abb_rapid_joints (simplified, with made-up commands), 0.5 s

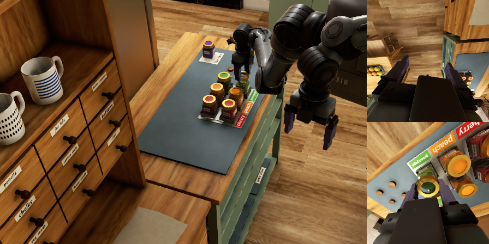R joints -12 19 146 74 -65 -99 -162, -259 -624 124, 0 -1 -100, 99 -11 0, 55. L joints 152 1 -115 115 -38 45 -147, 316 -54 528, 0 0 -100, 0 -100 0, 94. Torso joints 640. Base. Camera 1098 266 1333, -54 -51 -67, -63 77 -8
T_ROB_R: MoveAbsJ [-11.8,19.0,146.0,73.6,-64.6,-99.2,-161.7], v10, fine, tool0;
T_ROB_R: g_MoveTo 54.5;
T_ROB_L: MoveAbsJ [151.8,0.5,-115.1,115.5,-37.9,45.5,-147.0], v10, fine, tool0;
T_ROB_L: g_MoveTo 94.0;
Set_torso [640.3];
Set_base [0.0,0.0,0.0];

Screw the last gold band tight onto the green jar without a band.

T_ROB_R: MoveAbsJ [-16.2,17.2,142.6,67.7,-70.0,-92.7,-169.4], v50, fine, tool0;
T_ROB_R: g_MoveTo 42.5;
